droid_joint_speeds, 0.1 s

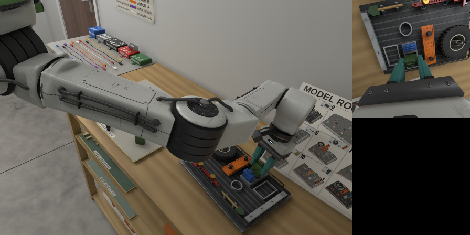R joints 63 78 -97 71 89 -88 17, 823 -330 79, -16 12 -98, 16 98 9, 34. Torso joints 468. Base. Camera 269 -532 649, 55 58 -60, 74 -67 3

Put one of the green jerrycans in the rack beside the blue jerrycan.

[-0.01, -0.02, -0.01, -0.01, -0.01, 0.01, 0.00, 0.70, 0.000, 0.000, 0.000, 0.00]
